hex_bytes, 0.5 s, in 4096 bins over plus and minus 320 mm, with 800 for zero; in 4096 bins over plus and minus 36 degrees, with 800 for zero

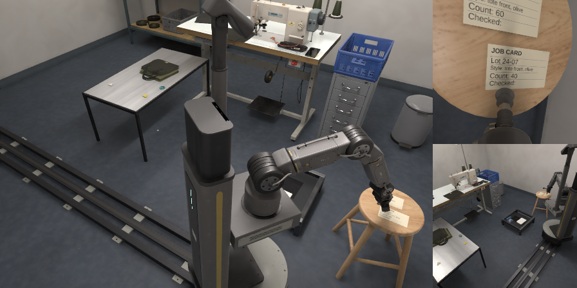R 785 1165 926, 42 90 8, 89 -40 -20, 40. Base. Camera 1191, 0 64 77, 100 0 0

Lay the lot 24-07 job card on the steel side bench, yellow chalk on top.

8127F28A7B9468A7F9000800800800
